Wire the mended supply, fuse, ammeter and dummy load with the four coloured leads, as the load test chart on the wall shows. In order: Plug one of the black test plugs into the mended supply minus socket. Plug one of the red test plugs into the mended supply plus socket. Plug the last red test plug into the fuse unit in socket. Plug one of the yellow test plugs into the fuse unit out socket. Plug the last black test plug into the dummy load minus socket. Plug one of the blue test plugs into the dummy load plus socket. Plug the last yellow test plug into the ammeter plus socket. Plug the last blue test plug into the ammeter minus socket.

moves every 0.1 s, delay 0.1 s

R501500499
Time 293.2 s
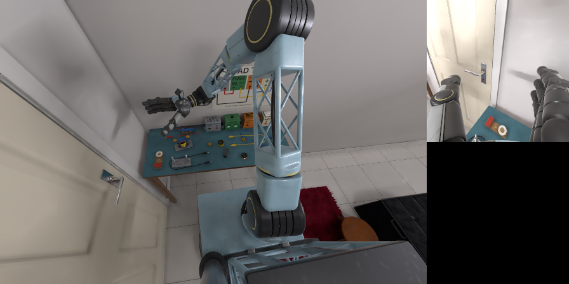C556 R437626374418507443443497582152t500408676i530590678m500590678r470590678e539531357

Ri500503499r500503499
Ri500513494r500513494
Ri500520490r500520490
Ri500527483r500527483
Ri500521485r500521485
Ri500513489r500513489
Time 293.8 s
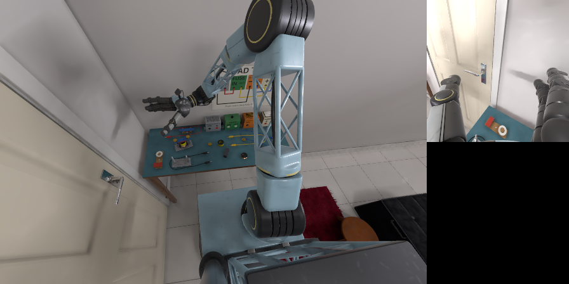C556 R437626374418507444443497582152t500407676i530615665m500590678r470615665e539531357

Ri500507494r500507494
hold
hold
R504503499502501498500t500504500m500497500
R508506498505502495500t500507500m500493500
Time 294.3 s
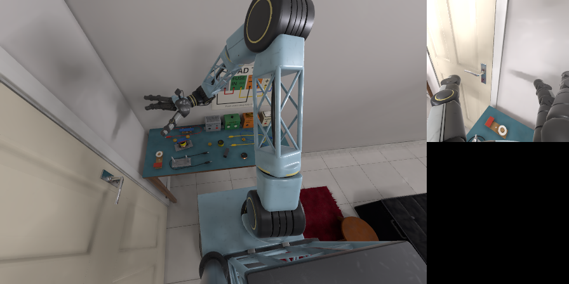C556 R437626374418508444443497582152t500408676i530625657m500590678r470625657e539531356

R513511495511504491500t500510500m500490500
R518516493516505486500t500510499m500490499
R522520493520506482500t500509499m500490499
R524521493521507481500t500508500m500490500
R524522492522508480500t500507500m500490500
